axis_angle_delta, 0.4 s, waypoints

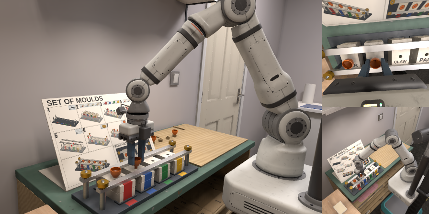R 395 344 976, -2 0 -100, 2 -100 0, 31. Base. Camera -123 848 1286, 64 -75 -18, -75 -66 6

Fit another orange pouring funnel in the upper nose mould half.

position: 0.0 0.0 -0.9; gripper: 2.8
base: 0.0 0.0 0.0
